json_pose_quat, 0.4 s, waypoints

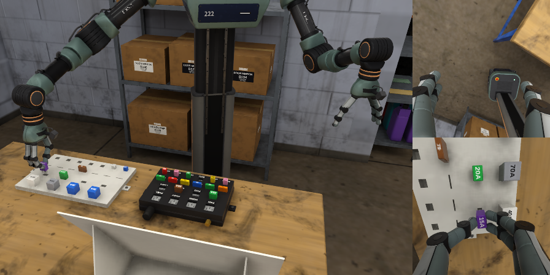R 352 -691 51, 6 -3 -100, 89 -44 7, 11, tips 0 -14 145, 12 14 147, -12 15 146. L 512 351 204, 0 0 -100, 0 -100 0, 126, tips 0 75 145, 12 -74 147, -12 -74 147. Base. Camera 1380 -331 678, -86 17 -48, 19 98 1
{"right": {"position": [0.352, -0.691, 0.051], "rotation": [0.028, 0.849, 0.527, 0.018], "gripper": 0.011, "thumb": [0.000, -0.014, 0.145], "index": [0.012, 0.014, 0.147], "middle": [-0.012, 0.015, 0.146]}, "left": {"position": [0.512, 0.351, 0.204], "rotation": [0.000, -1.000, 0.000, 0.001], "gripper": 0.126, "thumb": [0.000, 0.075, 0.145], "index": [0.012, -0.074, 0.147], "middle": [-0.012, -0.074, 0.147]}, "base": [0.000, 0.000, 0.000]}

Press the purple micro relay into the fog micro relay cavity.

{"right": {"position": [0.352, -0.688, 0.056], "gripper": 0.000, "thumb": [0.000, -0.003, 0.141], "index": [0.012, 0.005, 0.144], "middle": [-0.012, 0.006, 0.143]}, "left": {"position": [0.512, 0.352, 0.204]}}
